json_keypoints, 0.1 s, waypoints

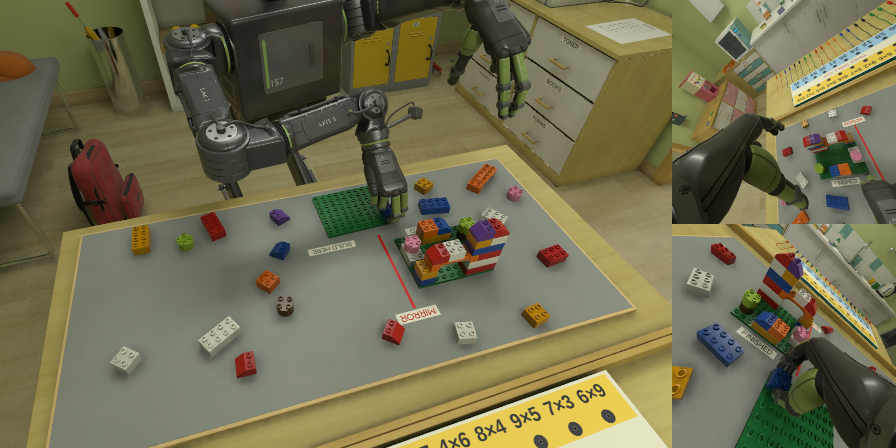R 478 18 39, 1 2 -100, 98 -21 1, 25, tips 15 28 124, 24 68 125, 5 68 125, -10 43 56, -22 42 51. L 575 86 337, 0 0 -100, -100 0 0, 96, tips 15 12 123, 23 -106 124, 6 -106 125, -10 -40 66, -21 -39 60. Base. Camera 975 -443 673, -59 38 -71, 54 84 1
{"right": {"points": [477.1, 15.7, 159.4, 456.3, 23.2, 39.3, 500.5, 13.7, 39.6], "thumb": [14.7, 27.9, 123.6], "index": [23.5, 68.1, 125.3], "middle": [5.2, 67.9, 124.6], "ring": [-9.8, 43.1, 56.1], "little": [-21.8, 42.0, 51.1]}, "left": {"points": [575.0, 85.9, 457.4, 516.8, 86.0, 337.6, 632.8, 86.0, 337.3], "thumb": [15.1, 12.3, 123.0], "index": [23.2, -105.5, 124.3], "middle": [5.9, -106.1, 125.3], "ring": [-9.7, -40.3, 66.4], "little": [-21.5, -38.7, 59.7]}, "base": [0.0, 0.0, 0.000]}

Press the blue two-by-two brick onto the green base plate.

{"right": {"points": [478.2, 16.4, 168.3, 464.1, 22.0, 48.2, 494.0, 15.5, 48.3], "thumb": [18.8, 65.1, 106.6], "index": [21.3, 48.1, 118.8], "middle": [5.2, 50.0, 117.4], "ring": [-10.0, 42.6, 55.7], "little": [-21.2, 41.1, 51.7]}, "left": {"points": [575.3, 86.4, 457.3, 517.1, 86.4, 337.4, 633.1, 86.5, 337.2], "thumb": [15.0, 12.0, 123.1], "index": [23.1, -105.6, 124.3], "middle": [6.0, -106.2, 125.3], "ring": [-9.8, -40.6, 66.5], "little": [-20.6, -38.9, 60.1]}, "base": [-0.5, -0.2, 0.000]}
